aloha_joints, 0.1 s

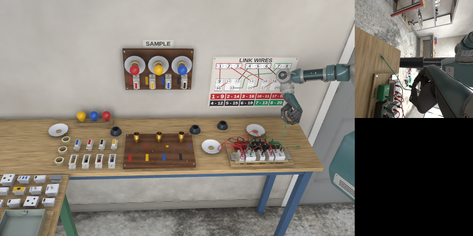R joints 98 36 -119 74 -35 101 -4, 470 -132 1004, -21 61 -76, -94 -33 0, 0, tips 16 39 107, 19 53 109, 7 45 62, -10 44 55, -22 42 51. Torso joints 753. Base. Camera -211 902 1916, 66 -42 -63, -51 -86 3
[1.704, 0.633, -2.086, 1.296, -0.617, 1.763, -0.066, 0.00, 0.016, 0.039, 0.107, 0.019, 0.053, 0.109, 0.007, 0.045, 0.062, -0.010, 0.044, 0.055, -0.022, 0.042, 0.051, 0.753, 0.000, 0.000, 0.000]

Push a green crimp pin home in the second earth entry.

[1.621, 0.744, -2.040, 1.369, -0.505, 1.540, 0.022, 0.00, 0.022, 0.067, 0.084, 0.026, 0.026, 0.084, 0.007, 0.045, 0.063, -0.010, 0.044, 0.055, -0.022, 0.041, 0.051, 0.753, 0.000, 0.000, 0.000]
